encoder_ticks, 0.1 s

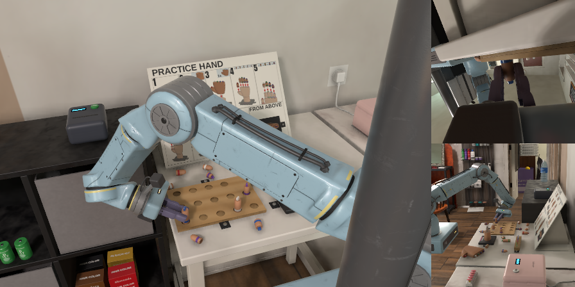R joints -44 64 3 78 -67 127 -57, 422 272 33, -35 -84 -41, 92 -38 -1, 16. Torso joints 471. Base. Camera -216 359 608, 83 -23 -51, -28 -96 -3
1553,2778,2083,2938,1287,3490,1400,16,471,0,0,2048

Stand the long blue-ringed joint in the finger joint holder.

1554,2781,2084,2937,1289,3486,1403,8,471,0,0,2048
